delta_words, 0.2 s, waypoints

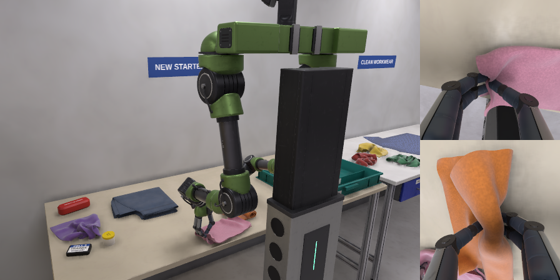R 120 790 1520, -24 96 -15, 82 29 50, 14, tips 0 -15 144, 12 16 145, -12 15 145. L -21 784 1198, 5 99 -14, 79 5 61, 0, tips 0 6 142, 12 -9 145, -12 -8 145. Base. Camera 815, 0 28 96, 100 0 0

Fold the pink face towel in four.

R right 0 close 14t500508497i500493498m500495499 L right 3 up 16 away 4 tipnear 4 cw 1 tipleft 5t500487493i500512495m500512495 B500500500
